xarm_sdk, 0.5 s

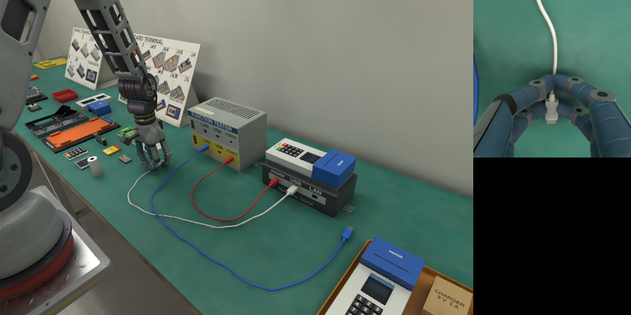R 659 196 14, -3 0 -100, -16 99 0, 0, tips 18 -2 146, 18 7 147, -18 12 145, -18 -14 146. Base. Camera 300 -528 525, 59 59 -55, 68 -73 -6
arm.set_servo_cartesian([659.4, 195.6, 14.5, 179.7, -1.7, -170.7])
arm.set_gripper_position(0)
arm.move_thumb(18.4, -2.0, 146.4)
arm.move_index(18.4, 6.7, 146.9)
arm.move_middle(-18.4, 12.2, 145.5)
arm.move_ring(-18.4, -14.1, 145.5)
base.move(0.0, 0.0, 0.0)

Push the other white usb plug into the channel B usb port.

arm.set_servo_cartesian([667.3, 181.0, 70.0, 180.0, -1.2, -173.9])
arm.move_thumb(18.4, 26.1, 126.8)
arm.move_index(18.4, -35.2, 116.1)
arm.move_middle(-18.4, -25.7, 121.0)
arm.move_ring(-18.4, 24.4, 121.3)
